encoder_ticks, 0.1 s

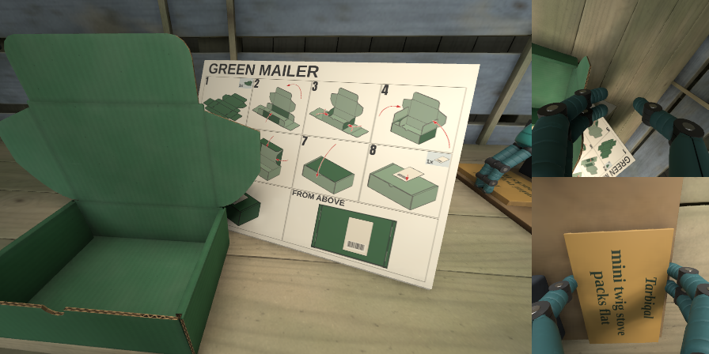R joints 32 78 -32 54 87 -76 -86, 382 -677 807, 0 -1 -100, 43 90 -1, 104, tips 0 -60 147, 12 61 146, -12 61 146. L joints 75 52 -34 86 74 -91 -140, 599 194 1066, 36 -24 -90, 93 0 37, 30, tips 0 24 146, 12 -23 146, -12 -23 147. Torso joints 480. Base. Head -20 30. Camera 194 -31 1059, 81 -30 -50, -34 -94 0
2409,2934,1686,2659,3039,1187,1068,104,0,-60,147,12,61,146,-12,61,146,2899,2636,1660,3031,2887,1009,451,30,0,24,146,12,-23,146,-12,-23,147,480,0,0,2048,1820,2391

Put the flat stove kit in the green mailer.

2347,2966,1707,2723,3068,1204,1093,89,0,-35,148,12,35,147,-12,35,148,2901,2635,1660,3030,2887,1008,451,30,0,24,146,12,-23,147,-12,-23,147,480,0,0,2048,1820,2391
